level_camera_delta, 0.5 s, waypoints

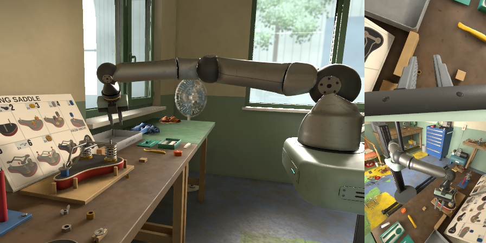R -268 153 957, -2 85 52, 98 -9 19, 25. Base. Camera 313, 0 15 99, 100 -3 0

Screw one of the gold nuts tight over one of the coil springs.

R492612480451459491500
